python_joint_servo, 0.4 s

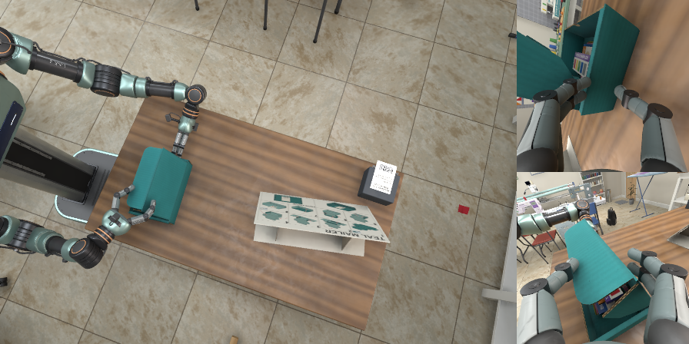R joints 13 7 107 71 -81 44, 537 -60 210, 33 89 -31, 91 -39 -15, 71, tips 0 -44 146, 12 43 147, -12 44 147. L joints 39 12 47 66 -104 -86, 562 156 63, -17 -84 -51, -20 54 -82, 37, tips 0 26 145, 12 -25 147, -12 -32 147. Torso joints 710. Base. Camera 967 -157 1327, -6 24 -97, 97 24 -1
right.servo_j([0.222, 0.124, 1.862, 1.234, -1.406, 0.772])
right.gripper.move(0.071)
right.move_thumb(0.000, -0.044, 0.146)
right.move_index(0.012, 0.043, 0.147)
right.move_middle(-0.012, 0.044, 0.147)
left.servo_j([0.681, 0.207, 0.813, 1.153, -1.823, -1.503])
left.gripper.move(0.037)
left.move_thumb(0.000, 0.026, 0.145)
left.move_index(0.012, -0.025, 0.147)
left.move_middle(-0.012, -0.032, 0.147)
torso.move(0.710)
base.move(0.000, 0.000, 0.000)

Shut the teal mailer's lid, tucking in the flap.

right.servo_j([0.035, 0.107, 1.892, 1.252, -1.161, 0.456])
right.gripper.move(0.069)
right.move_thumb(0.000, -0.043, 0.146)
right.move_middle(-0.012, 0.043, 0.147)
left.servo_j([0.689, 0.199, 0.793, 1.130, -1.819, -1.503])
left.gripper.move(0.022)
left.move_middle(-0.012, -0.012, 0.144)
